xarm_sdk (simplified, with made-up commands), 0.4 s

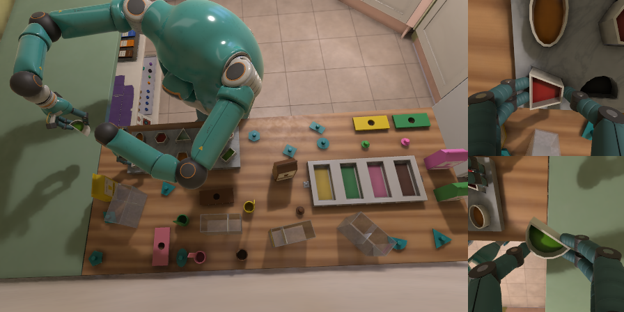R 487 -195 1023, 0 0 -100, 72 -69 0, 40, tips 0 -29 145, 12 27 146, -12 29 146. L 444 12 898, 0 -1 -100, -68 74 -1, 44, tips 0 32 145, 12 -30 146, -12 -30 146. Base. Camera 433 573 1841, -24 -27 -93, -64 77 -6
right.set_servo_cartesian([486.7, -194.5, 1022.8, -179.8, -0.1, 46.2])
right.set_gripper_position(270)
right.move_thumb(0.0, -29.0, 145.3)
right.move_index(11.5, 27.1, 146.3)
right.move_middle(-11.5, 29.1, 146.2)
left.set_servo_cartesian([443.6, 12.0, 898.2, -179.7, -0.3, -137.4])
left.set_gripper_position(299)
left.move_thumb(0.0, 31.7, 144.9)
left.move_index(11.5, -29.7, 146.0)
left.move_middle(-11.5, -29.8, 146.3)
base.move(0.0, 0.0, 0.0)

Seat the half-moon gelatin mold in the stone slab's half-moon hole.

right.set_servo_cartesian([486.7, -194.6, 1023.3, -179.8, -0.2, 46.2])
right.set_gripper_position(170)
right.move_thumb(0.0, -14.3, 141.2)
right.move_index(11.5, 15.0, 142.9)
right.move_middle(-11.5, 15.9, 142.7)
left.set_servo_cartesian([443.5, 13.5, 920.6, -179.8, -0.3, -135.9])
left.set_gripper_position(388)
left.move_thumb(0.0, 37.7, 144.9)
left.move_index(11.5, -36.7, 146.0)
left.move_middle(-11.5, -36.7, 146.3)
base.move(-0.1, 0.1, 0.0)
